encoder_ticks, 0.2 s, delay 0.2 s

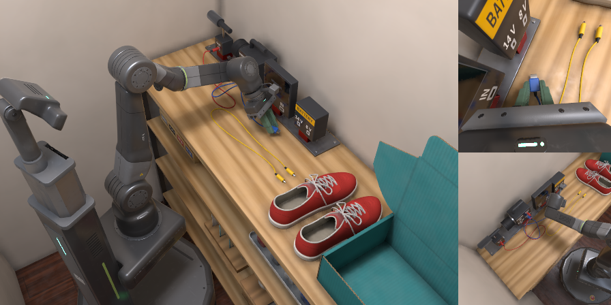R joints 15 21 89 -31 63 83, 478 -277 29, 4 -49 -87, -100 -8 0, 20. Torso joints 249. Camera -485 -848 1110, 54 42 -73, 59 -81 -3
2219,2281,3060,1694,2770,2992,20,249

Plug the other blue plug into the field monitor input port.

2234,2238,3079,1741,2688,2770,0,249
